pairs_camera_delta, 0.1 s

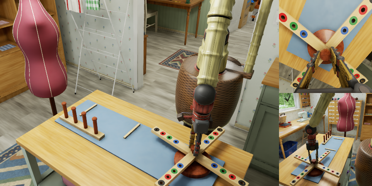R 241 239 1066, -1 84 54, 4 -54 84, 34. Camera 875, 0 -84 -54

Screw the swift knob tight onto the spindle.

position x=+0 y=+0 z=+0 rotation rx=-0.6 ry=+24.9 rz=+15.9 grip=-14
